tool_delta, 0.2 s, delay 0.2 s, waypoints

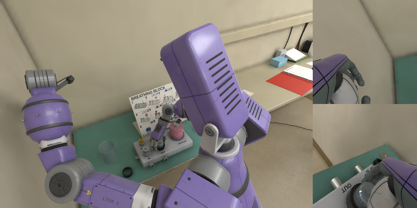R -34 829 675, 1 100 1, -68 2 -73, 65, tips 15 6 125, 24 86 125, 6 87 125, -10 40 66. L -426 425 510, 0 100 0, 82 0 -57, 12, tips 17 -28 106, 17 -66 108, 6 -43 74, -10 -41 66. Base. Camera 910, -4 61 79, 100 7 0

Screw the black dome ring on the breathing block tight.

R500501500499498408500t500500500i500500500m500500500r500501499 L500500500500500500500t500501501i500501500m500500499r500500499 B500500500
